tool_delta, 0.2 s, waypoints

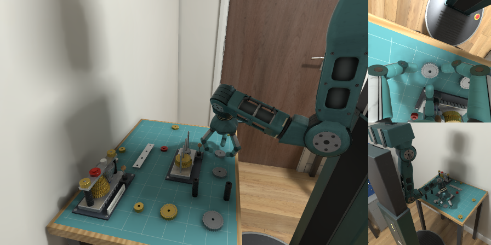R 146 441 620, 0 100 0, -36 0 -93, 54, tips 0 -35 141, 30 17 140, -31 18 141. Base. Camera 461, 1 47 88, 100 -3 0

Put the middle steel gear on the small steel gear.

R500501511500500500501t500500500i500500500m500500500 B500500500
